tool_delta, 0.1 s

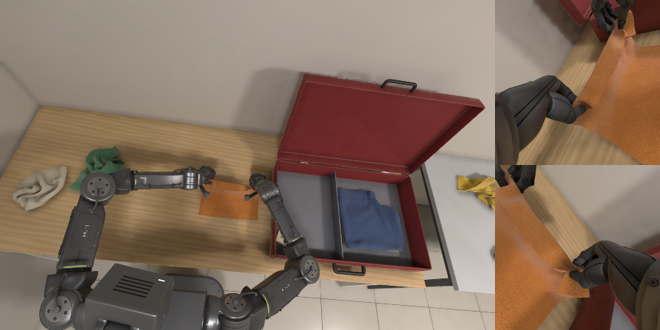R 153 1073 434, 0 100 -1, -19 0 98, 0, tips 15 37 103, 20 49 106, 3 48 105, -10 42 102, -23 43 92. L -43 1071 449, 0 100 -1, -59 0 -81, 0, tips 17 -38 102, 13 -51 106, 3 -47 104, -11 -43 102, -23 -44 92. Base. Camera 1965, 11 89 45, 99 -12 0

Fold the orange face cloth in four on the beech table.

R494523518499500500500t502525485i496480491m501492496r500501500l500500500 L486481521500500499500t500478487i504521491m501506497r500499499l500500500 B500500500
